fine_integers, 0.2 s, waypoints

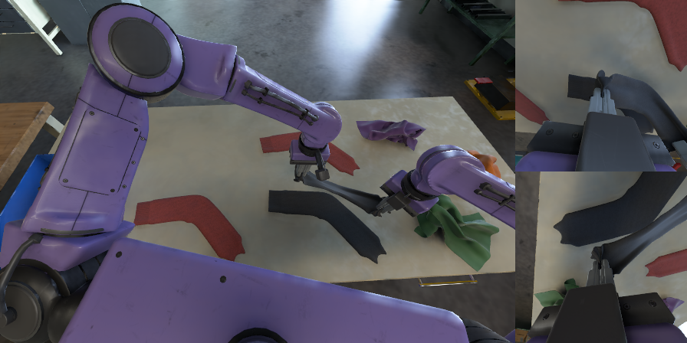R 370 -297 940, 0 0 -100, 69 73 1, 4. L 439 -58 940, 0 0 -100, 17 -99 0, 4. Base. Head 12 60. Camera 116 13 1466, 49 10 -87, 20 -98 0
37004,-29663,94049,11576,29169,65,446,43941,-5827,94017,-31278,-2680,11,423,0,0,0,2021,10518

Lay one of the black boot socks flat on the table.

34886,-29199,92832,11092,29438,-7,197,42049,-5518,92604,-31299,-2557,12,250,1,0,1,2016,10513
